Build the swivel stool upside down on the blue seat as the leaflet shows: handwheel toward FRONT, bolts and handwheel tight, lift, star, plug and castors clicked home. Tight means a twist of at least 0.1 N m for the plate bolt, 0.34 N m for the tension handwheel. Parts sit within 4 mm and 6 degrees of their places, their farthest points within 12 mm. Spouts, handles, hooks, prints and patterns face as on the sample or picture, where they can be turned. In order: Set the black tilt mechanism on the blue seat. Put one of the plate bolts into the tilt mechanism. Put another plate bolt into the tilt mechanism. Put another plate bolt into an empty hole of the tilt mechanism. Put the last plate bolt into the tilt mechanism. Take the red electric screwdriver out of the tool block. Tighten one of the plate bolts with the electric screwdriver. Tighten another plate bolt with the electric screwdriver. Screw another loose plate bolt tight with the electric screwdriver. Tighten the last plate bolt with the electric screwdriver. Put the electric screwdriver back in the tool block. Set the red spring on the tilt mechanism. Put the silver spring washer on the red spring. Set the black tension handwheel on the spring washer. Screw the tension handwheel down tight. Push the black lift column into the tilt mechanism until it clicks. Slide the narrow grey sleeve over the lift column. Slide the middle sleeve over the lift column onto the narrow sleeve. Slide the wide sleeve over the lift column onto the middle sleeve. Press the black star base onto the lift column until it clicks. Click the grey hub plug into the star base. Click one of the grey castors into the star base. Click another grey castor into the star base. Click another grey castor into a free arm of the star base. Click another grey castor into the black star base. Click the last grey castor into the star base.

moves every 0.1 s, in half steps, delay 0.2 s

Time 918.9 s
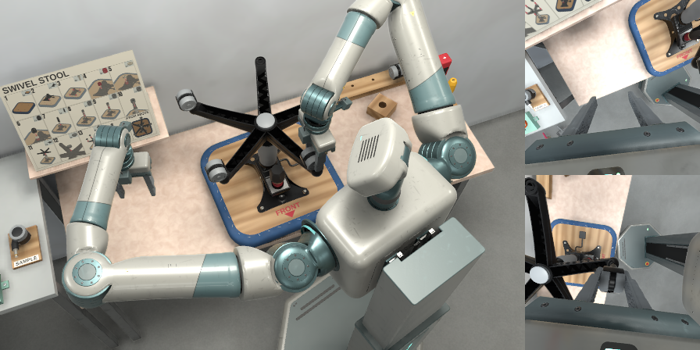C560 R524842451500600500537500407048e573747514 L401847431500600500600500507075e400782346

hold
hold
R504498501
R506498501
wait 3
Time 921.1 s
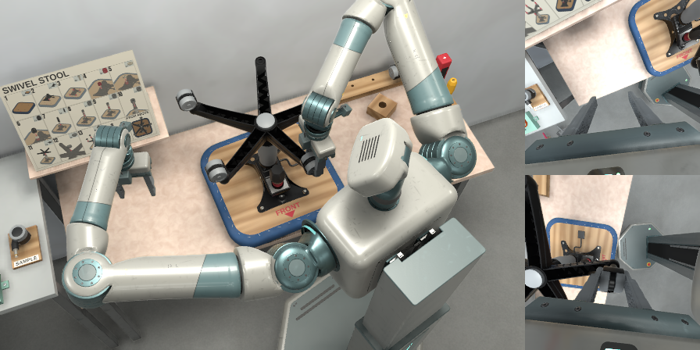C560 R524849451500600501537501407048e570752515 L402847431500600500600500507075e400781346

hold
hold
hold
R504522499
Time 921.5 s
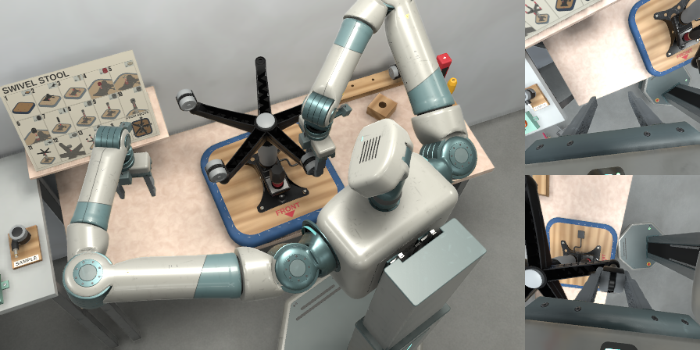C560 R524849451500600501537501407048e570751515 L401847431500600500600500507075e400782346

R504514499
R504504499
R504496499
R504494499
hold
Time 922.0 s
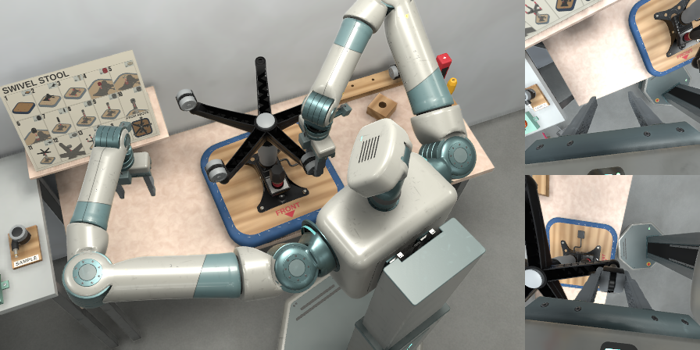C560 R524848451500600501537501407048e570751515 L401847431500600500600500507075e400782346

hold
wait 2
R502498498500500500516
hold
R502492498
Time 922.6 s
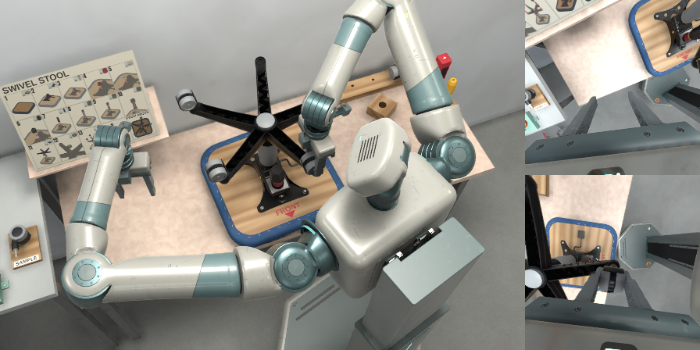C560 R524848451500600500537501407048e570751515 L401847431500600500600500507075e400782346

R504484501
R504468501
R504452501
R504438501e530470490
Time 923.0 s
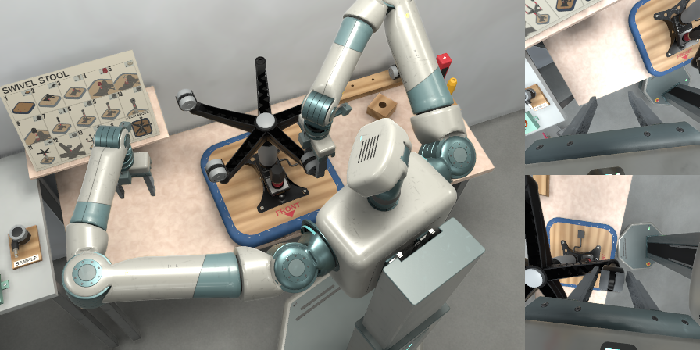C560 R524847451500600501537501407064e572750515 L401847431500600500600500507075e400782346

R506430503e538468491
R514436516500506500500e553476500
R525448534498510502500e571490510
R541472563498518502500
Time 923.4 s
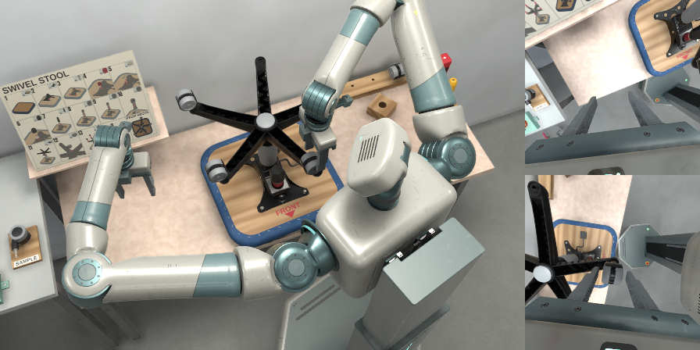C560 R524836451500600501537501407064e578744513 L401847431500600500600500507075e400782346

R552492584497522504500
R564512600499528504500
R567524607499530504500
R569532609501532504500e635560528
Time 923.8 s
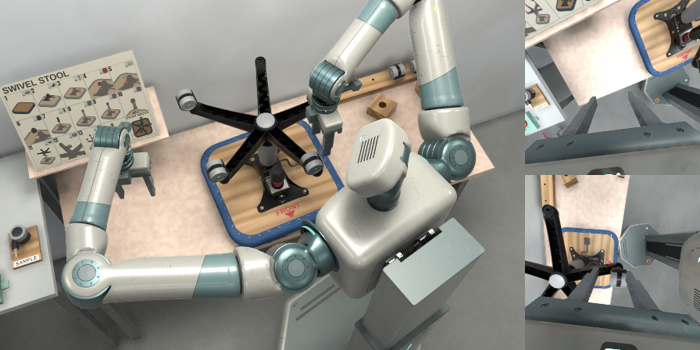C560 R531832463498600499527500404064e598748519 L401847431500600500600500507075e400782346

R567538609501532504500e633564519
R567544607501532504500e631570513
R569546607501532504500e628578507
R569548609501532504500e624578498
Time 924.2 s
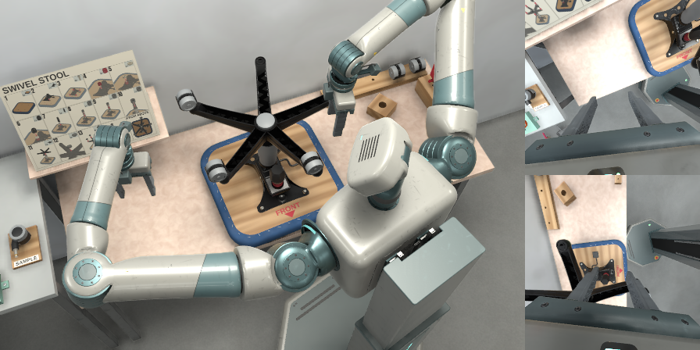C560 R542837482495600499508500400064e622760523 L401847431500600500600500507075e400782346

R567548609503532507500e615574488
R565554606503532505500e603572485
R564558604503532505500e598568480
R562564602503532505500
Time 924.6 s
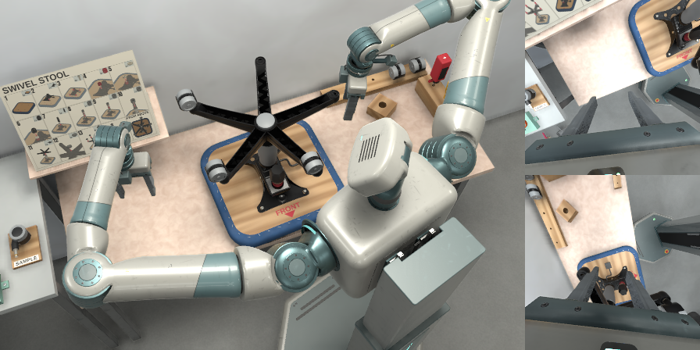C560 R553846501492600500489499401064e643773522 L401847431500600500600500507075e400782346

R560566602503532505500
R560568600503532505500
R560570600503532505500
R560570600505532505500
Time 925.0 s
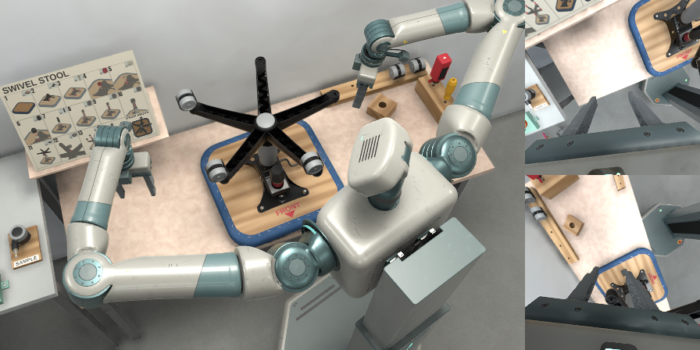C560 R564857519489599503470499405064e658785518 L401847431500600500600500507075e400782346

R560570600505532505500
R560570600505532505500e535532479
R558570599505532505500
R558570601505532505500
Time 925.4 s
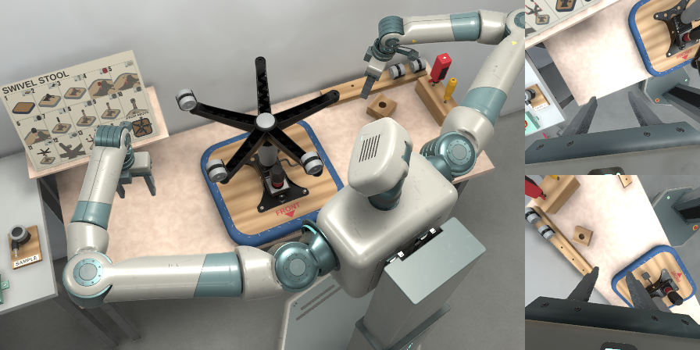C560 R574870536487599506452499412064e666793513 L402847431500600500600500507075e400782346

R558568601505532505500
R560568602505532505500
R560568600506532503500
R560570600506532503500
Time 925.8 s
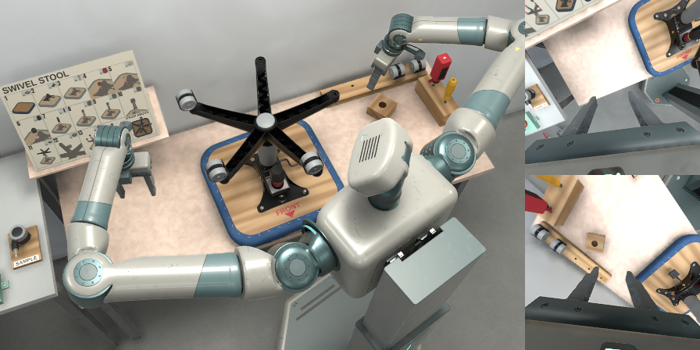C560 R584882554486598510436499423064e670798511 L401847432500600500600500507075e400782346

R558570599508532503500e482510514
R558568599508532503500
R558566601508532503500
R558568601508532503500
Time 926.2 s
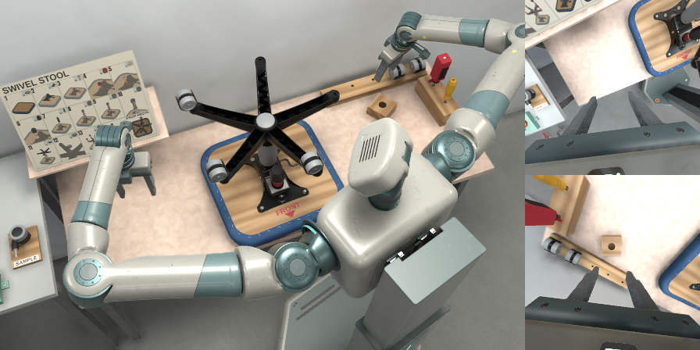C560 R595895571487598515422500437064e668800512 L402847432500600500600500507075e400782346

R558568601508532503500
R557568597508530503500
R551564592506528503500
R543558577506524503500
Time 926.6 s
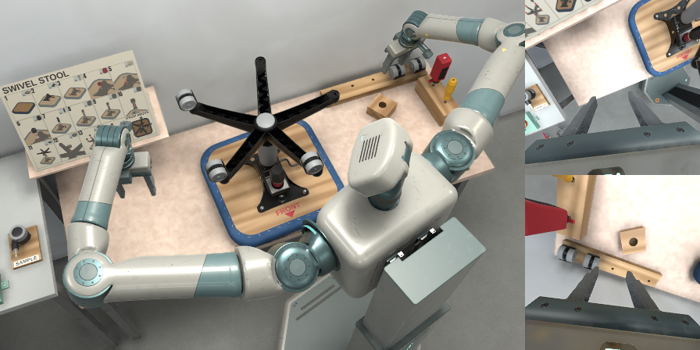C560 R606907589489597521412500453064e662804517 L402847432500600500600500507075e400782346

R532548561506520501500
R517534537
R505520519504506501500
hold
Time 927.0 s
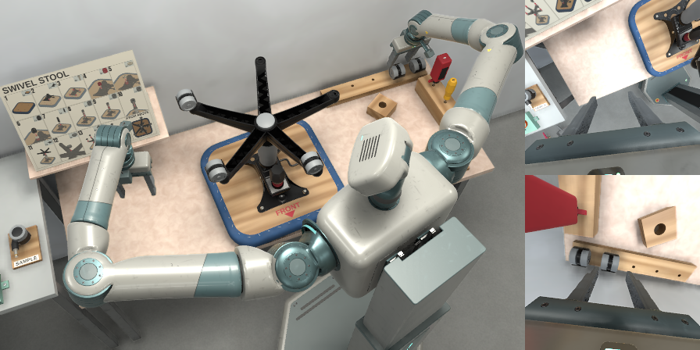C560 R614918602491597524406500466064e655810521 L402847432500600500600500507075e400782346

R500502502
hold
hold
hold
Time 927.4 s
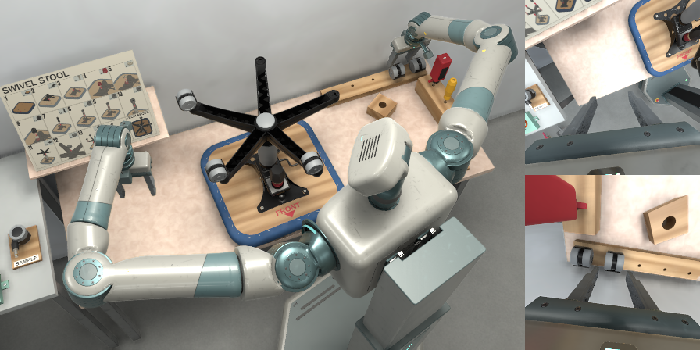C560 R614920603491596525406500467064e654811521 L402847431500600500600500507075e400782346

hold
hold
R499496496
R497494495
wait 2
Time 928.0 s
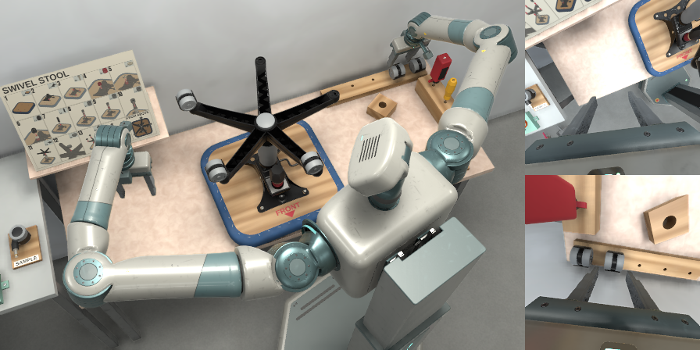C560 R614920603491596526406500467064e654811521 L402847432500600500600500507075e400782346

hold
R500504498500502500500
R500512498e485504508
R498534498500502500500e474512512
R498552500500502500500e465524515
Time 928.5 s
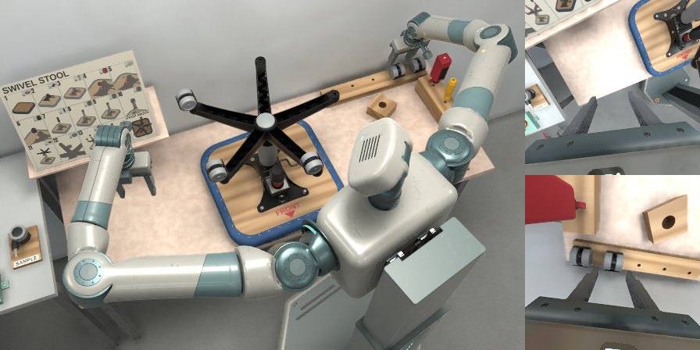C560 R614921603491596525405500468064e654811521 L402847432500600500600500507075e400782346

R498566500e462538515
R500566502e464544511
R500550500
R500530500
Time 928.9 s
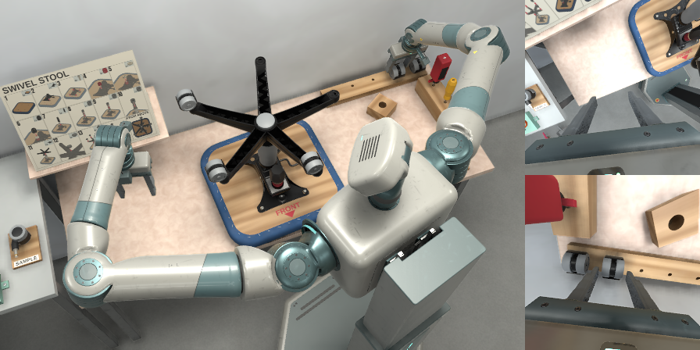C560 R613931604491596525405500468064e648816523 L401847432500600500600500507075e400782346

hold
R500502498
hold
R500498498500500500460
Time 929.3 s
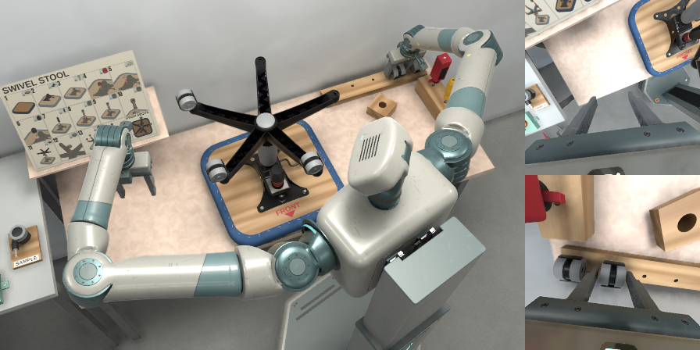C560 R613935604491596525405500469064e647819524 L402847432500600500600500507075e400782346

R500498498500500500460
R500496498500500500460
R500496498500500500490
R500496498500500500490
R500496498500500500490
hold
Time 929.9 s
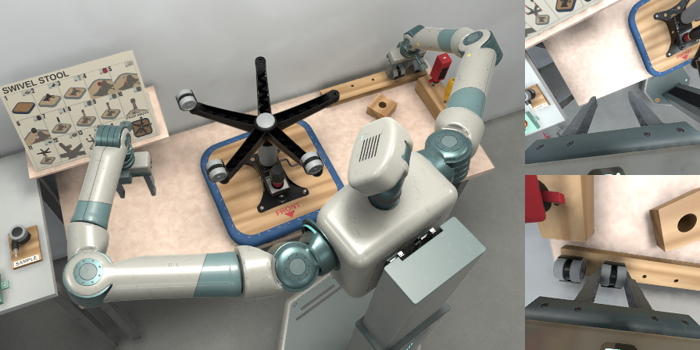C560 R613935604491596525405500468048e646819524 L402847432500600500600500507075e400782346

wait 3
R500492498
R501486496
R501474496
R501462496
R501448494
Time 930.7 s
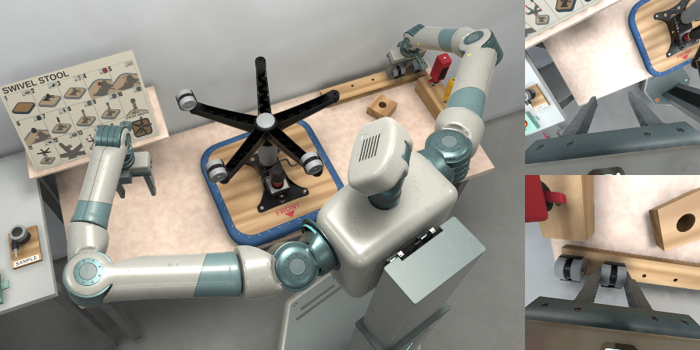C560 R613933604492596525405500468048e647818524 L402847432500600500600500507075e400782346

R499440492
R495436489500504500500
R484434486500506500500
R465432479500514500500
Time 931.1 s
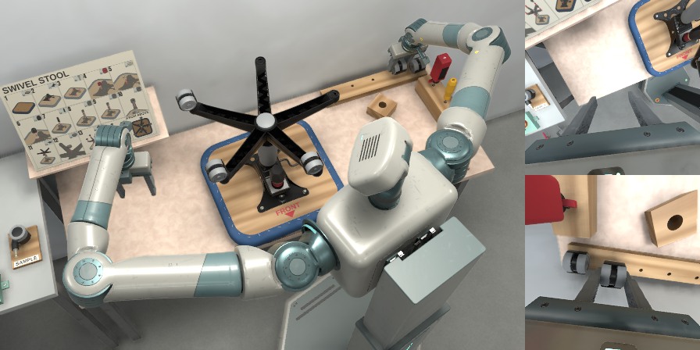C560 R613924603492596525405500469048e652812522 L402847432500600500600500507075e400782346

R446428468498520500500e506470499
R425424459498526500500e495470505
R414422453498530500500
R406420450498534500500
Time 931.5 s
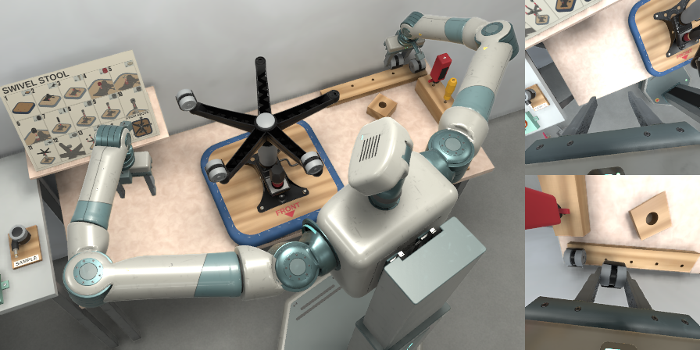C560 R605913598494597526402500479048e654806521 L402847432500600500600500507075e400782346

R403420447498536500500
R403420447498536500500
R403422447498536500500
R405422448498536500500
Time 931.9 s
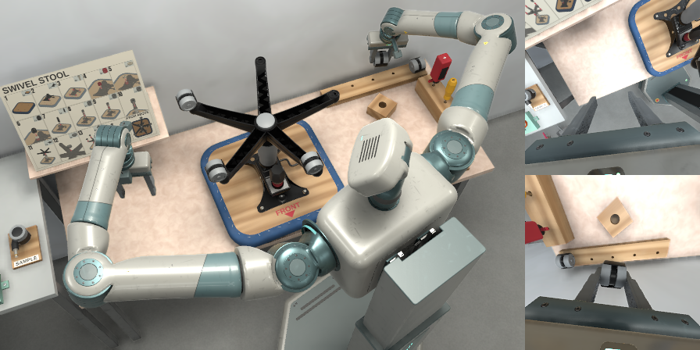C560 R588899590500597526400500500048e650800523 L402847432500600500600500507075e400782346

R403422447498536500500e434458525
R403422447498534500500
R403422445498534500500
R403422447498534502500
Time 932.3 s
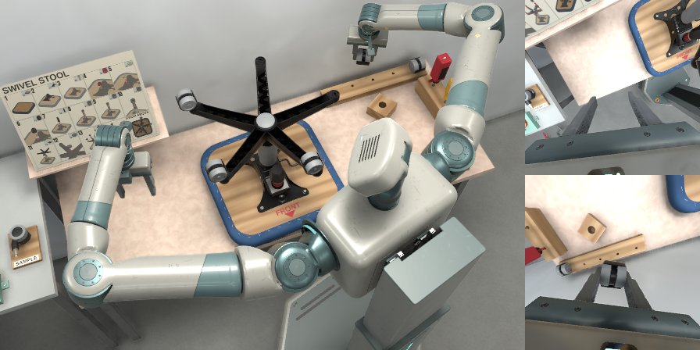C560 R571886581505597524402500521048e640794527 L402847432500600500600500507075e400782346

R402422449498536502500
R402422453498536502500e405456516
R399422457498536500500
R399420461498534500500
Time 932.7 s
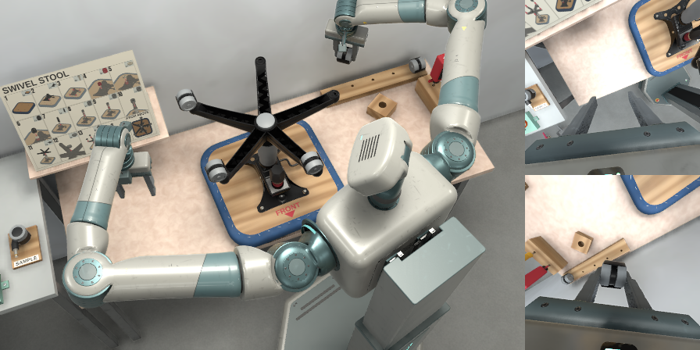C560 R554873572510597522409500541048e626787531 L401847431500600500600500507075e400782346

R396422465498534500500
R396422467500534502500
R395422469500536502500
R395422469500536502500
